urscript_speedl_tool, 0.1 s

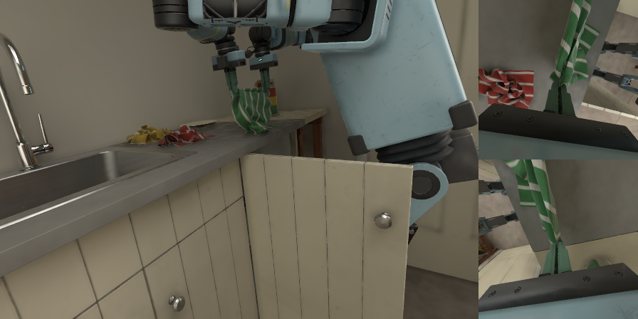R 117 -5 1116, 3 100 3, -82 1 57, 3. L -20 -6 918, 5 100 8, 82 0 -57, 3. Base. Camera 1064, -3 26 96, 99 12 0

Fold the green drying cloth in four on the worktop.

speedl(in_tool([0.000, 0.066, 0.078, -0.03, -0.07, -0.02]), a=5) # right
rq_move(255) # right
speedl(in_tool([-0.002, -0.070, 0.080, 0.00, 0.00, 0.00]), a=5) # left
rq_move(255) # left
set_base([0.000, 0.000, 0.00])
